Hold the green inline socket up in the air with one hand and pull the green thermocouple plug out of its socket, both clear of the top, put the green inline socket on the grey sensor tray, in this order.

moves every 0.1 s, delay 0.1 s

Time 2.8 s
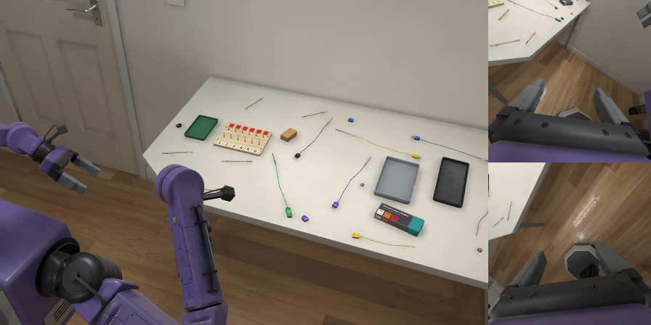C540 R474704427509596527546520414094e481701346 L392723494580557480493476403094e266675493

hold
B503500497
B509500488
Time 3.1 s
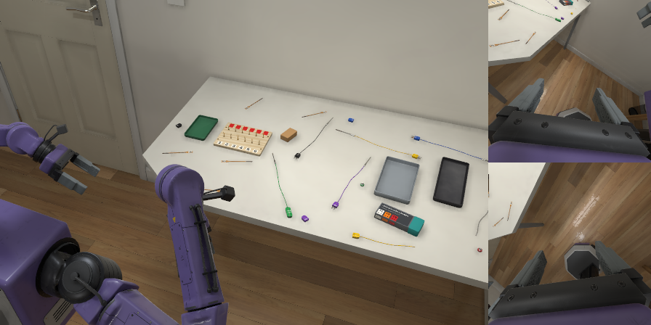C540 R474704427509596527546520413094e481701346 L392723494580557480493476403094e266675494

B519500474
B528499460
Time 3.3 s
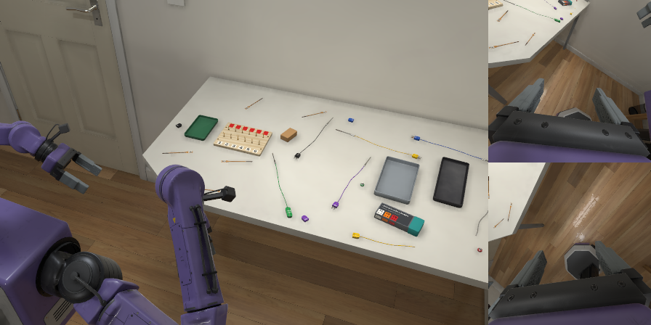C540 R475704426510596527544520412094e481701345 L396723496580556478490477403094e271675499

R502501501 L503501502 B537498449
B545498439
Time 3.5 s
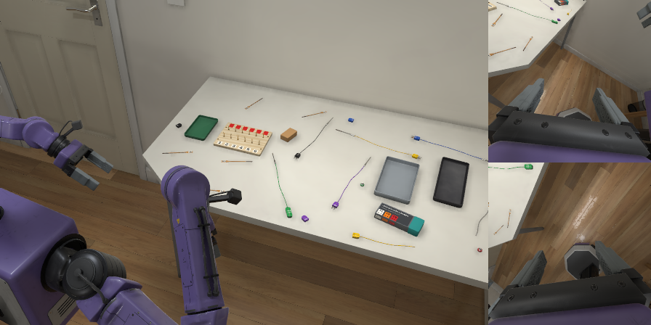C540 R480704425512596526537520409094e480701343 L406723500578556472483476404094e281675512

B552497432
B556496424
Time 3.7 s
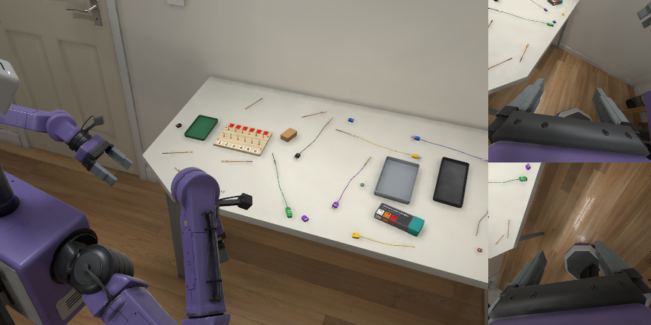C540 R487704422514596525529520406094e478702341 L420723504575556465474476406094e297675528

B559496419
B561495419
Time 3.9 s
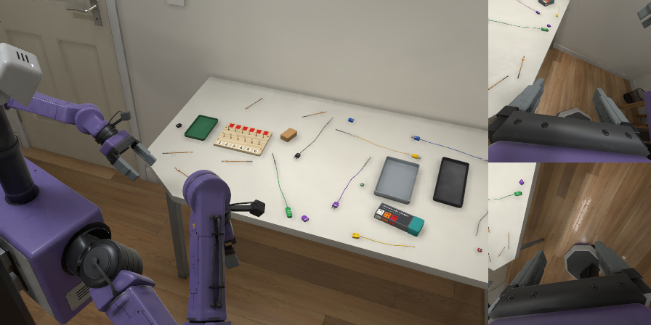C540 R494704418517596523518520404094e476702339 L437723508570556457464476410094e318675545

L501500499 B561495419
B559496421
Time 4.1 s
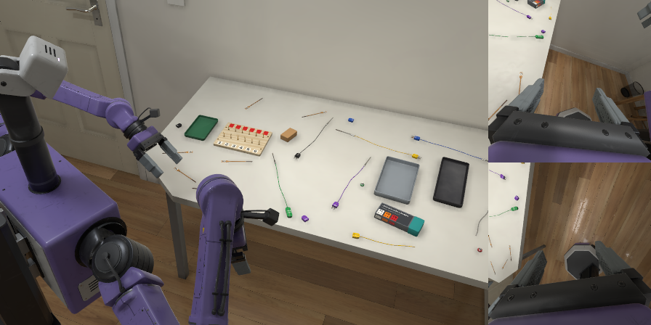C540 R501704413519596521506520402094e474702337 L455723509565557449453476415094e341675560

B555496428
B551497433
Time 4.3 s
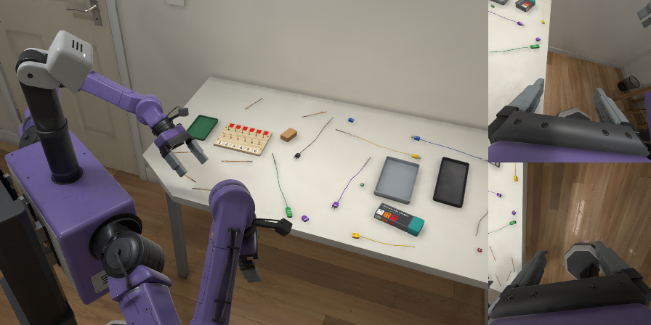C540 R508704409521596518496520402094e472702335 L472723508559557442445476420094e363675571

B544497440
B537498452
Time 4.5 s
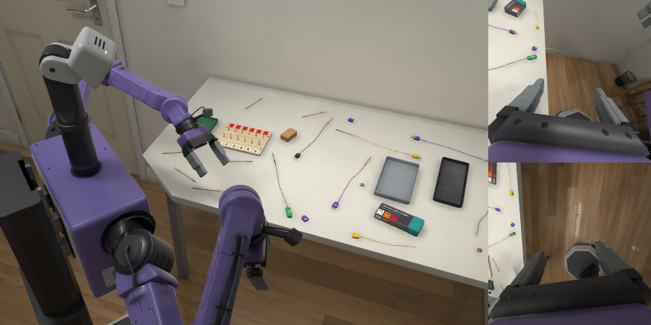C540 R512704404523596516487520403094e470702334 L486723506553557437438476425094e383675579

B528498463
L497499500 B518499477
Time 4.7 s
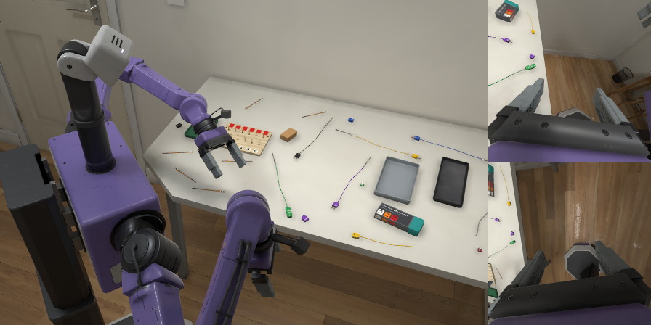C540 R515704401524596515481520404094e469702333 L495723504550557434434476429094e396675583

R499499500
R498499501
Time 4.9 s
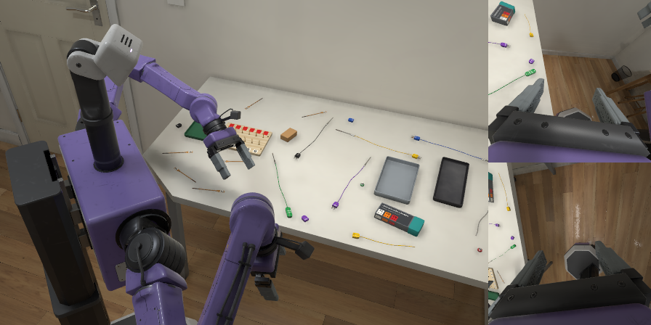C540 R516705400524596515480520404094e469702333 L497724504548557433432476430094e400675584

hold
hold
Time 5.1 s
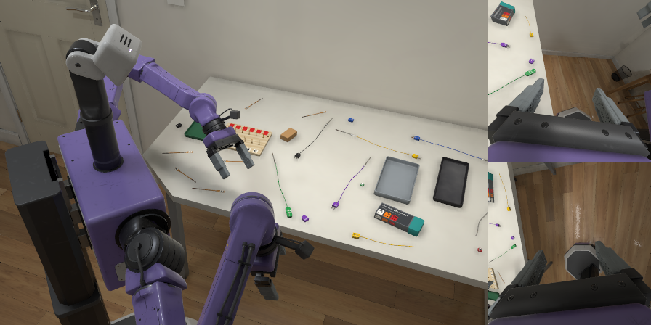C540 R516704400524596515480520404094e469701333 L496723504549557434432476430094e400675584

hold
R503504507500502501497 L502500501502502499497 B500500500
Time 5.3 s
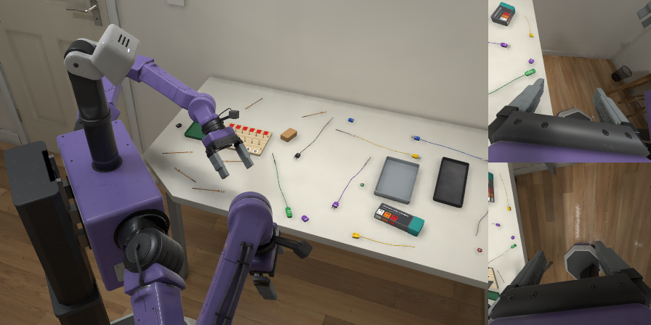C540 R516704400524596515480520404094e469701333 L496723504549557433432476430094e400675584

R503507514500505501500 L502499502505504497494
R505513526500510502497 L503497505509506494500
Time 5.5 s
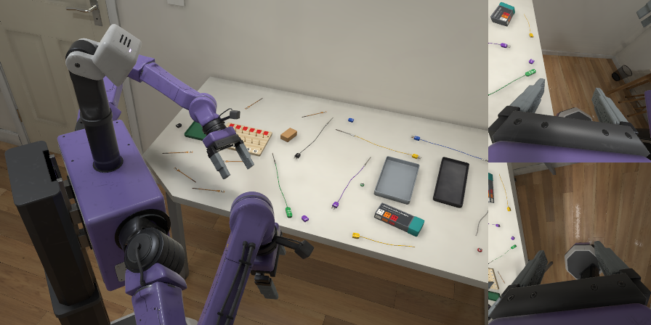C540 R516705402524596514478520405091e471701334 L496723504548557434431479431088e400675584

R507518535500513503494 L506497507513508491497
R509522543500516504500 L507496508515510490500
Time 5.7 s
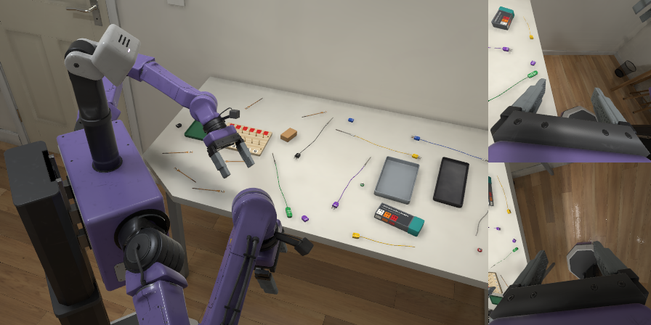C540 R518708407523596512470519406085e476698335 L497723505548560436427487433085e400674584

R510524547501517504497 L507496508516511489497
R511525549501518504500 L507496508516511490500
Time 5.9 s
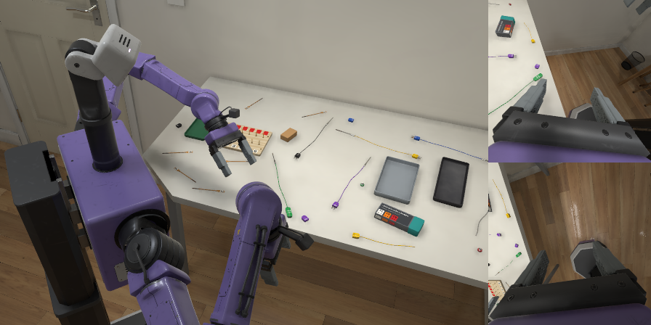C540 R520712415522597510460518410082e484694338 L499722507548562438422498437082e401672583

R510525549501518504497 L507497508516511489497
R510525549501518504500 L507496508517511490500
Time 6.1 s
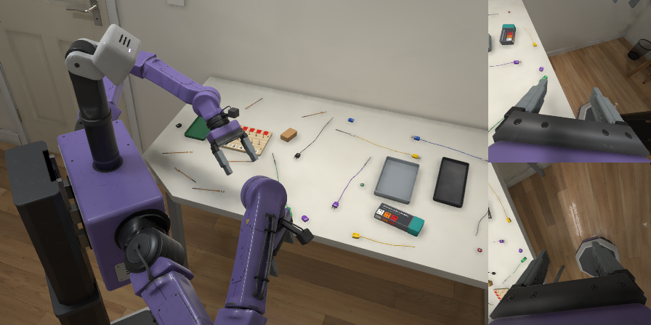C540 R522717424520598508450517415079e492689342 L500721508548565441418509443079e402671583

R510525550501518504497 L508496509517511489497
R510525550501518504500 L508495508517511489500
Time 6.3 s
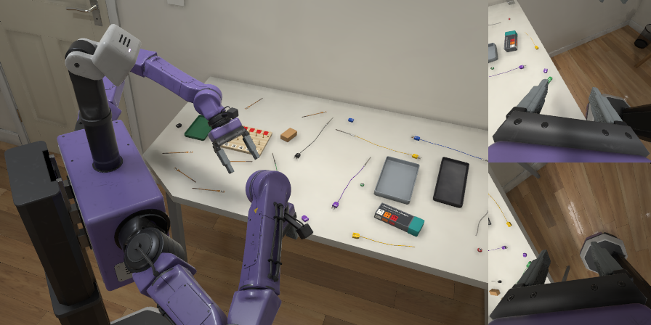C540 R523721432518598506441516421076e499685348 L501721510549568445416520450076e403669582

R511525550501518504496 L508496508516511489496
R511525550502518504500e536495547 L507495508516511489500
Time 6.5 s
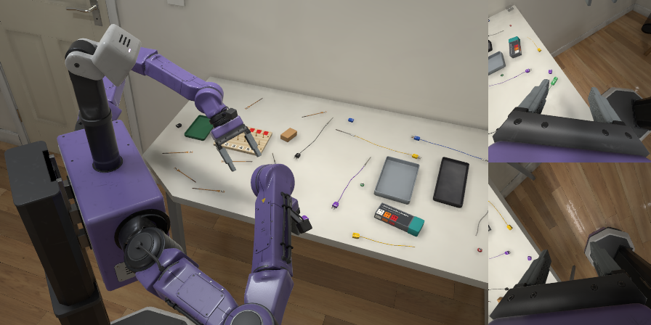C540 R525724439517598504434514426072e503683352 L502720511550569447415528457072e403669582

R510525550502518504497 L507496509516511490497
R510525550502518504500 L508495509516511489500
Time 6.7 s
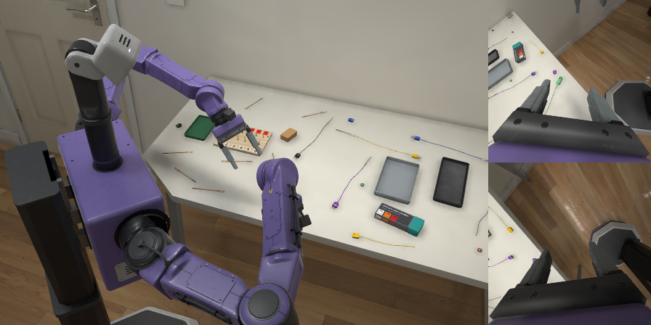C540 R527729447515599503426513434069e510681360 L504719512551570451414538466069e404668581

R510525550501518504497 L508495509516511489497
R510525550501518504500 L508495508516511489500
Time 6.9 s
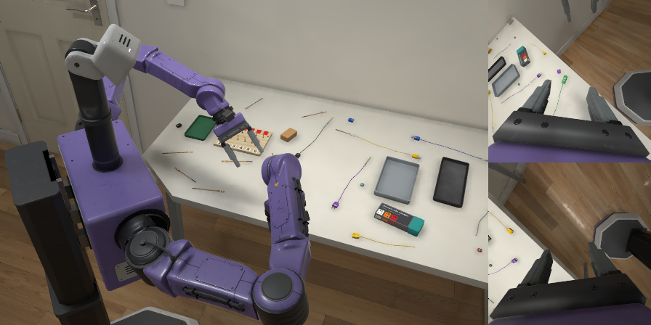C540 R529734458512599501417511445066e518681374 L505718514553572455415549478066e405666581

R510525550501518504497 L508495508517510490497
R510525550501518504500 L508495508517510490500
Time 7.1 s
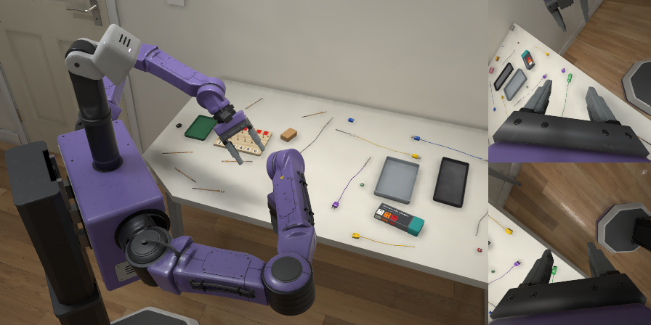C540 R531739467509600500411508454063e522683383 L507718515555573458418556489063e405665580

R511525550501518504500 L508495508517511489500
R510525550501518504500 L508495508516511489500
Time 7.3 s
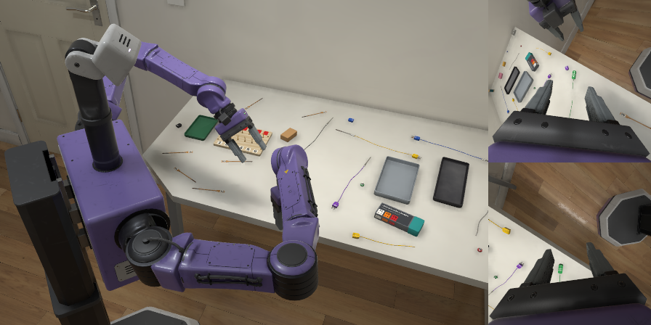C540 R533743475507600499407506464063e524685392 L508717517557573462421562500063e405663580

R510525550502518504500 L508495508516511489500
R509523547502517504500 L507495508515510490500
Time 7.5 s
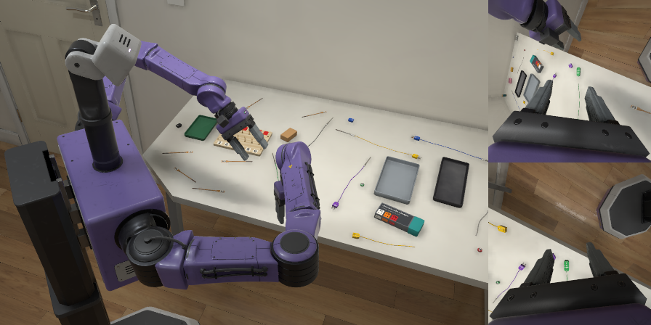C540 R535748484504600499403503475063e525687401 L510716518560572465426566512063e406663579

R509520541502515503500 L507495507514509491500
R507515531501511502500 L505496505511507493500
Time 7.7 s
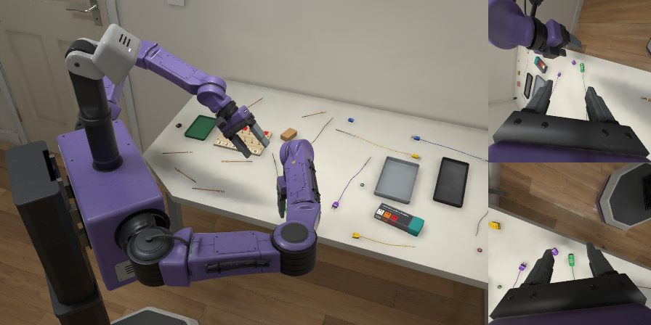C540 R536750490502600499402502482063e525689405 L511715519561572467430569519063e405662579

R504510521501508502500 L504497504508505495500
R502505511 L502499502504503497500
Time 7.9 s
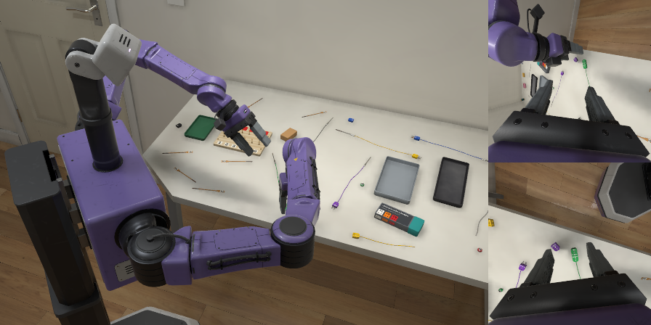C540 R538753495500600499401500489063e525691412 L512715520563571469434570527063e406662579

R501502505
hold
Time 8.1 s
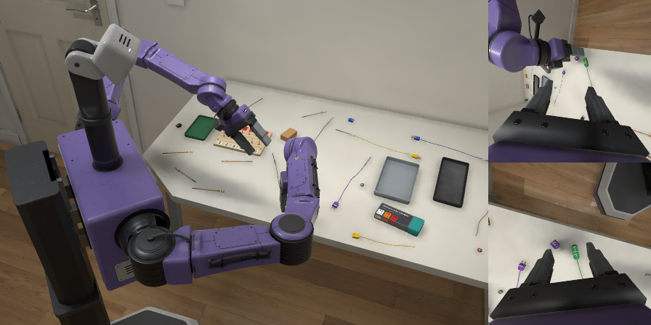C540 R538754497499600500400499491063e525692414 L512714521564571470436571530063e405662579

hold
hold
R497509503500499500485
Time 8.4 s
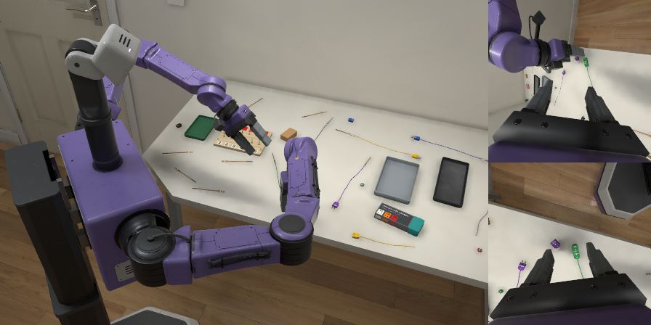C540 R538754497500600500400500491063e525693415 L512714520564571470436571530063e405662579

R494519505500498500473
R493528506500497500500
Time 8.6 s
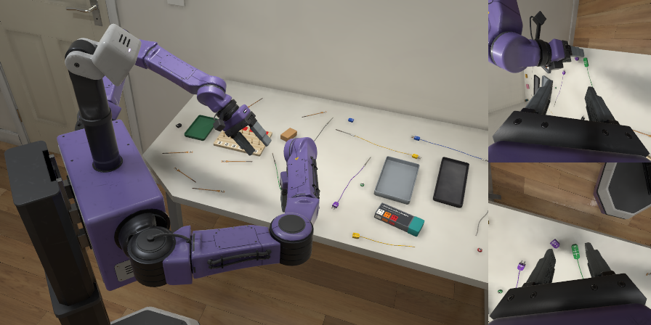C540 R537757498499600500400499490036e525694415 L512714520564571470436571530063e405662579

R494528506
R497523504
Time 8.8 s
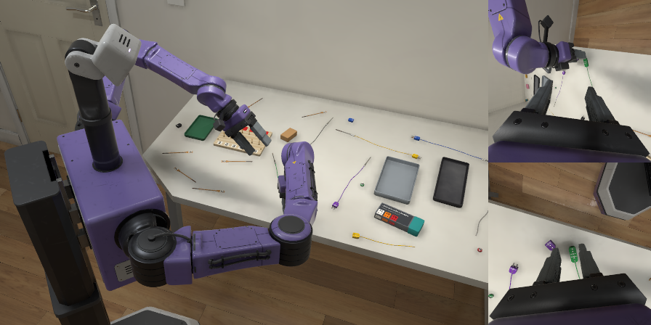C540 R536762499499600500401499489036e524697417 L512714521564571470436571530063e405662579

R498517501
R499510500
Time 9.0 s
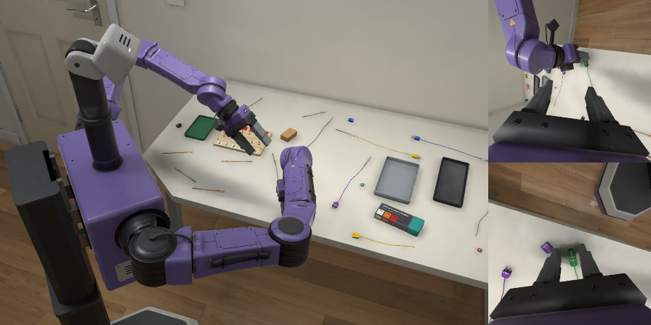C540 R536765500500600500401500488036e524698417 L512714521564571470436571530063e405662579

hold
hold
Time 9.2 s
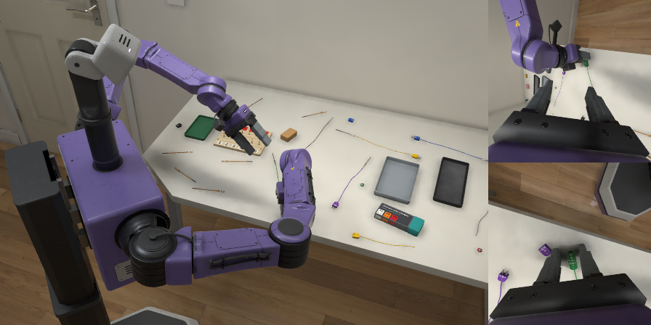C540 R536766500500600500401500488036e524699417 L512714520564571470436571530063e405662579

hold
R500500500500499500464
hold
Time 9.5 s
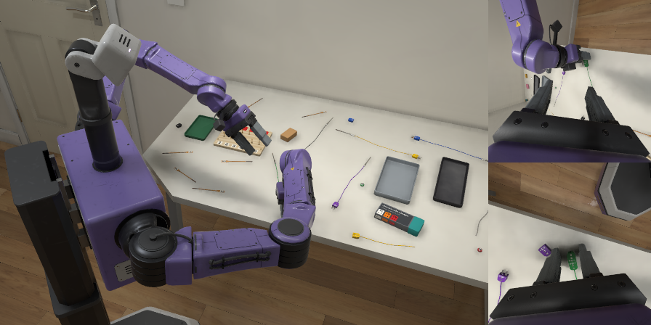C540 R536766500500600500401500488036e524699417 L512714520564571470436571530063e405662579

hold
hold
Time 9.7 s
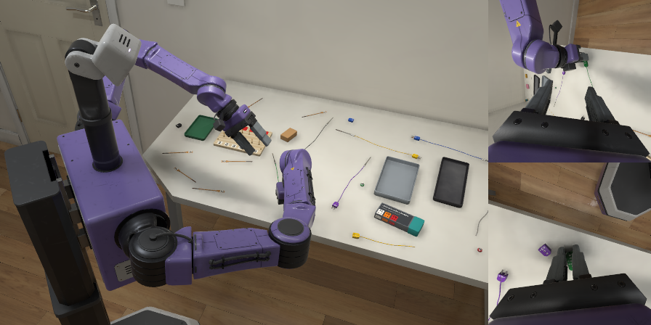C540 R536767500500600500401500488015e524699417 L512714520564571470436571530063e405662579

R500494500
R500485500
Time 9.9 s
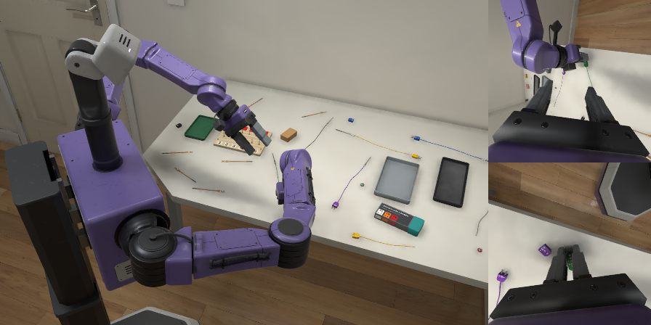C540 R536766500500600500401500488015e524699417 L512714520564571470436571530063e405662579

R499476500500502502500
R498472500501505507500
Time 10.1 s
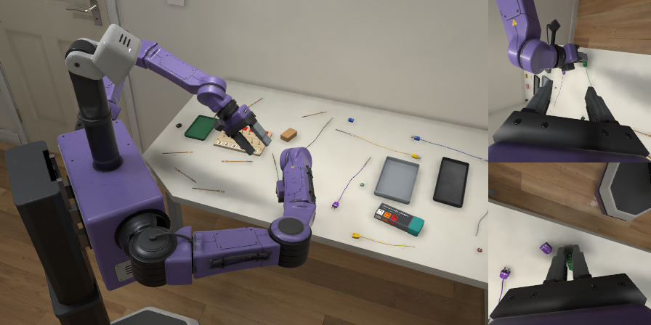C540 R536762500499600500401499488015e524697417 L512714520564571470436571530063e405662579

R498475500501507511500
R498482501502509514500
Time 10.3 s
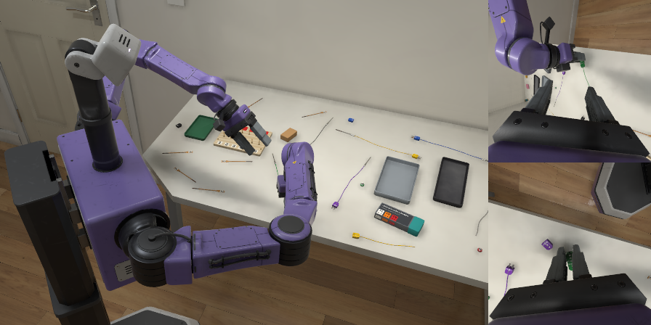C540 R535758500493600501401494492015e524695417 L512714520564571470436571530063e405662579

R498488501501509515500
R497491501502510516500
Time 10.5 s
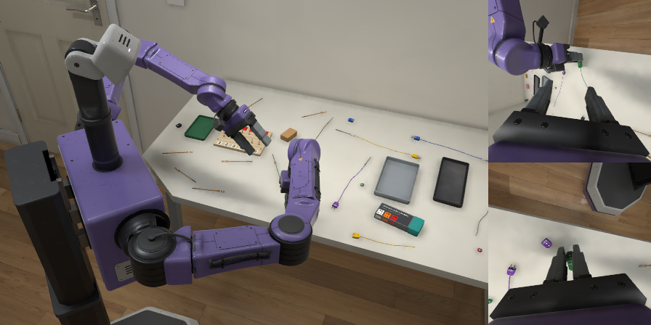C540 R535755500485599503401485498015e524696417 L512714520564571470436571530063e405662579

R497491501502510516500
R497491501502510516500
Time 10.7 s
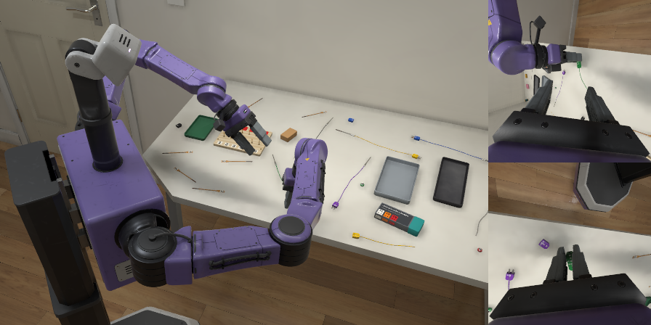C540 R534754500476597506403475503015e524697417 L512714521564571470436571530063e405662579

R497491501502510516500 L503503498500500500495
R497491502502510516500 L508509497
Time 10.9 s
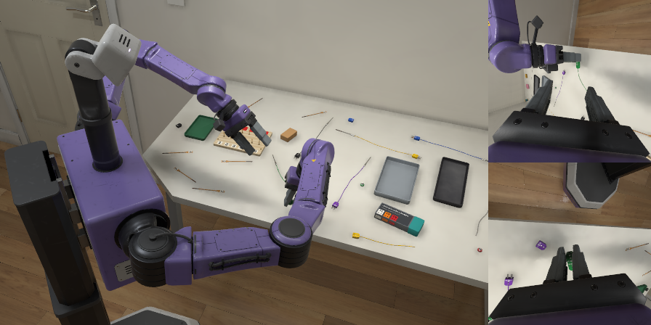C540 R534752500467594509406466508015e524698417 L512715520564571470436571530063e406662579

R498491502502510516500 L515518494500499500492
R498491502502510516500 L522527491e530494491
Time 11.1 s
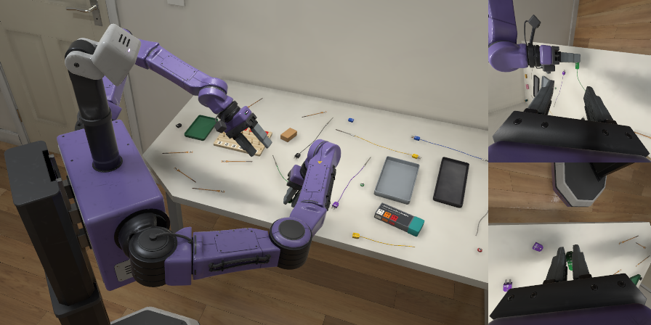C540 R533750501459590512411457514015e524699417 L514717520564571470436571530055e409661578

R498491502502510516500 L526533489500499500496e537495489
R498490502502510516500 L529536488500498500500e542499487
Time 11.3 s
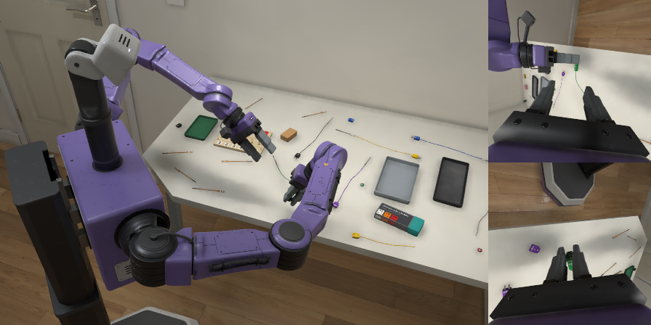C540 R533749501451586516416448518015e524701417 L519723518564571470435571529051e415660576

R499490502502510516500 L529535488500498500497
R498490502502509516500 L528535488
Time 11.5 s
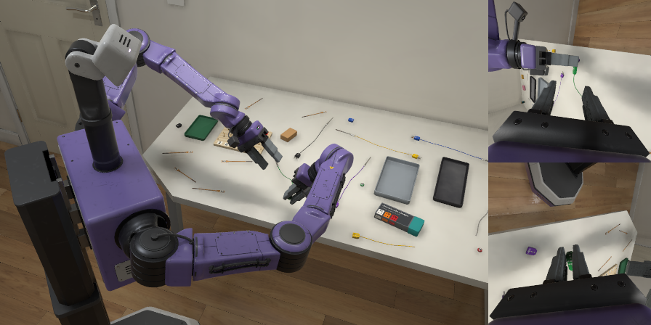C540 R533747502444580520423440523015e524702416 L524729515564571471435570528048e423661574

R499491502502508514500 L524530490500499499496
R499493501501506511500 L519523493
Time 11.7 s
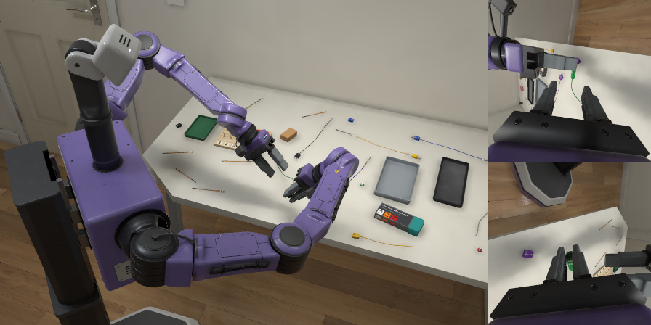C540 R533745502438574525430433525015e524703416 L529735513564571472435570528044e429662571

R499495501501504506500 L512514496
R499497501500502503500
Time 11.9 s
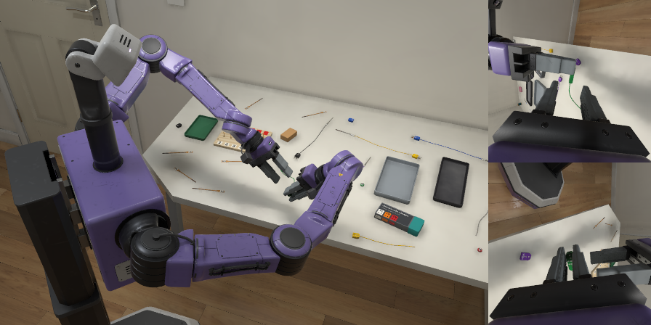C540 R533745502435571527434430527015e524704416 L531738512565571472435571528044e432664570

hold
hold
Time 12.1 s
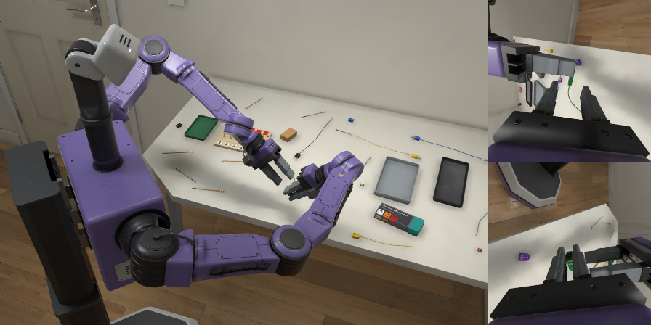C540 R533744502435571527435429528015e524704416 L532738512565571472435571528044e433664570

hold
hold
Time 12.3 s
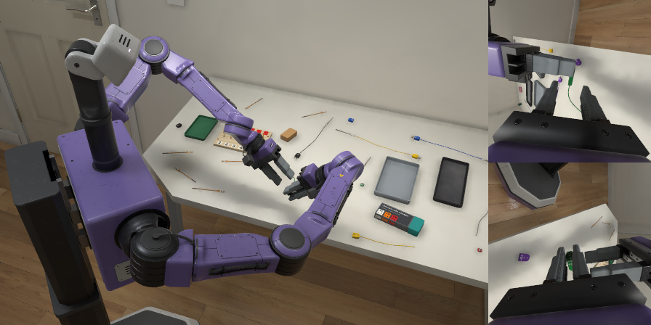C540 R533744502435570527435429528015e524704416 L532738512565571472435571528044e433664570

L500500499
hold
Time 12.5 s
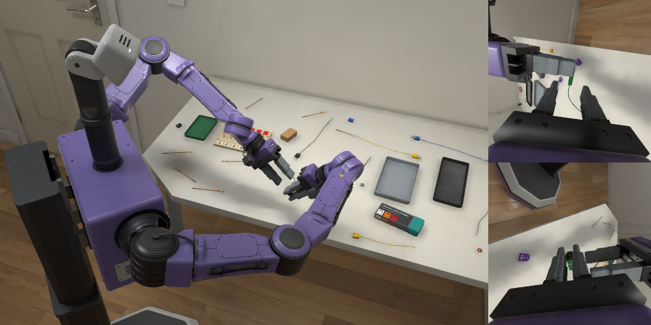C540 R533744502435570527435429528015e524704416 L532738512565571472435571528044e433664570

hold
hold
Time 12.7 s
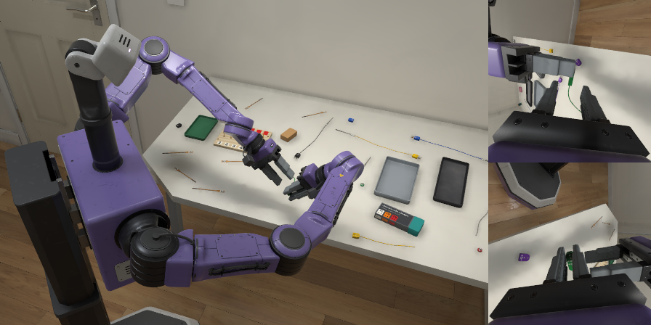C540 R533744502435571527435429528015e524704416 L532738512565571472435571528044e433664570

hold
hold
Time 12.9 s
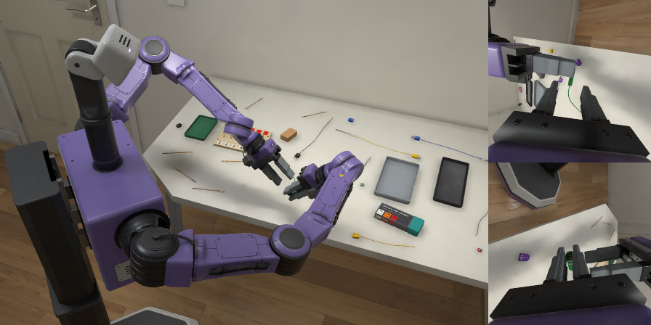C540 R533744502435571527435429528015e524704416 L532738512565571472435571528044e433664570

hold
hold
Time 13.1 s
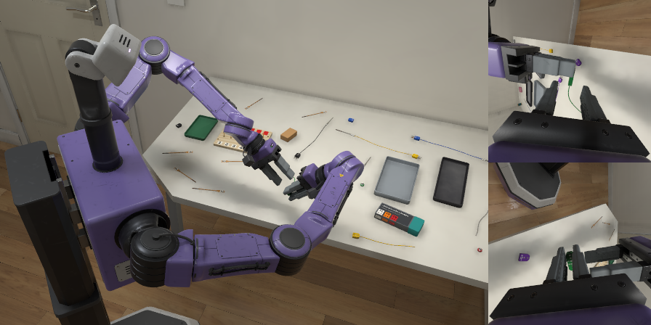C540 R533744502435571527435429528015e524704416 L532738512565571472435571528044e433664570

hold
hold
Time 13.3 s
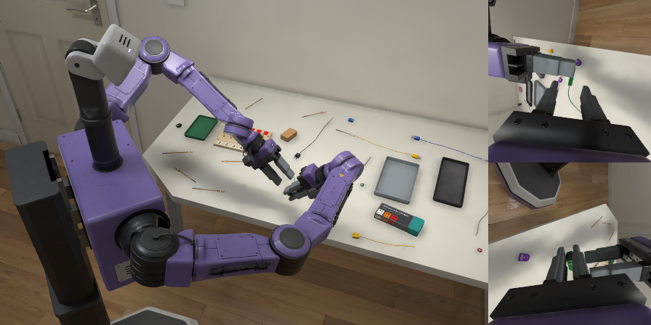C540 R533744502435571527435429528015e524704416 L532738512565571472435571528044e433664570

hold
hold
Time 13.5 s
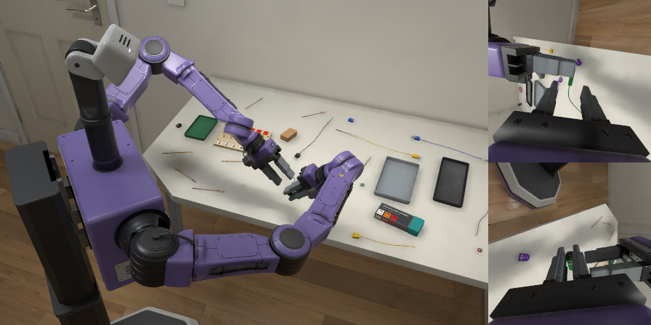C540 R533744502435571527435429528015e524704416 L532738512565571472435571528044e433664570

hold
hold
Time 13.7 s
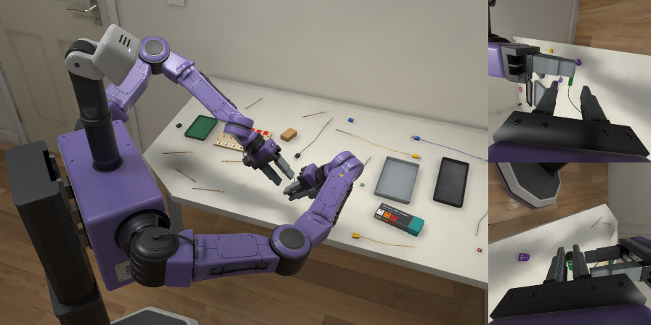C540 R533744502435571527435429528015e524704416 L532738512565571472435571528044e433664570

hold
hold
